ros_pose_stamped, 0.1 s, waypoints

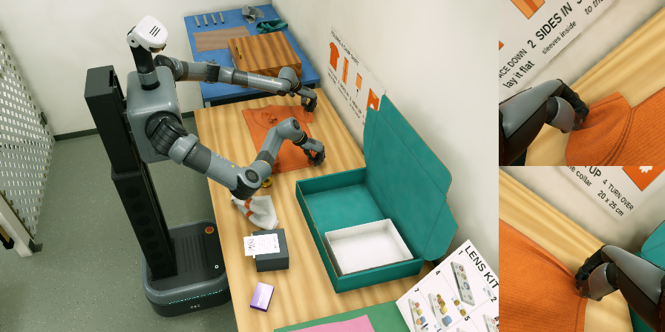R 638 -77 17, 0 0 -100, 98 -18 0, 0, tips 17 44 121, 24 57 125, 6 57 124, -13 52 121. L 733 267 17, 0 -1 -100, -100 6 0, 0, tips 16 -49 120, 24 -54 124, 6 -53 123, -13 -50 121. Base. Camera 159 -1285 1214, 12 72 -69, 97 -22 -6
right_pose: {position: {x: 0.6375, y: -0.0774, z: 0.0170}, orientation: {x: 0.768, y: 0.640, z: 0.000, w: 0.002}}
right_gripper: {position: 0.0000}
right_thumb: {thumb_x: 0.0173, thumb_y: 0.0439, thumb_z: 0.1210}
right_index: {index_x: 0.0244, index_y: 0.0574, index_z: 0.1246}
right_middle: {middle_x: 0.0056, middle_y: 0.0571, middle_z: 0.1237}
right_ring: {ring_x: -0.0130, ring_y: 0.0520, ring_z: 0.1212}
left_pose: {position: {x: 0.7328, y: 0.2666, z: 0.0172}, orientation: {x: 0.685, y: -0.729, z: 0.003, w: 0.001}}
left_gripper: {position: 0.0000}
left_thumb: {thumb_x: 0.0159, thumb_y: -0.0485, thumb_z: 0.1199}
left_index: {index_x: 0.0241, index_y: -0.0542, index_z: 0.1240}
left_middle: {middle_x: 0.0056, middle_y: -0.0529, middle_z: 0.1235}
left_ring: {ring_x: -0.0128, ring_y: -0.0502, ring_z: 0.1211}
base: {forward: 0.0000, left: 0.0000, turn_left: 0.000}

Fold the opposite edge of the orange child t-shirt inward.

right_pose: {position: {x: 0.6351, y: -0.0789, z: 0.0190}, orientation: {x: 0.765, y: 0.644, z: 0.005, w: 0.011}}
right_thumb: {thumb_x: 0.0204, thumb_y: 0.0659, thumb_z: 0.1098}
right_index: {index_x: 0.0235, index_y: 0.0399, index_z: 0.1174}
right_middle: {middle_x: 0.0056, middle_y: 0.0499, middle_z: 0.1205}
right_ring: {ring_x: -0.0132, ring_y: 0.0524, ring_z: 0.1212}
left_pose: {position: {x: 0.7279, y: 0.2677, z: 0.0272}, orientation: {x: 0.685, y: -0.728, z: -0.002, w: 0.004}}
left_thumb: {thumb_x: 0.0208, thumb_y: -0.0667, thumb_z: 0.1105}
left_index: {index_x: 0.0232, index_y: -0.0383, index_z: 0.1169}
left_middle: {middle_x: 0.0056, middle_y: -0.0463, middle_z: 0.1202}
left_ring: {ring_x: -0.0129, ring_y: -0.0501, ring_z: 0.1211}
base: {forward: 0.0001, left: 0.0000, turn_left: 0.000}
